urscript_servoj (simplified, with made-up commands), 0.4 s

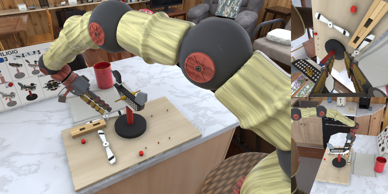R joints -19 61 17 46 -23 86 94, 696 118 127, -32 -52 -80, 83 25 -49, 36. Torso joints 416. Base. Camera 31 328 692, 67 -43 -60, -55 -84 -2
servoj([-0.3327, 1.0718, 0.2922, 0.8073, -0.3965, 1.5005, 1.6422])
rq_move(185)
set_torso([0.416])
set_base([0.000, 0.000, 0.0000])

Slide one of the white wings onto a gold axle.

servoj([-0.2603, 0.9469, 0.3705, 0.8967, -0.2582, 1.2489, 1.7620])
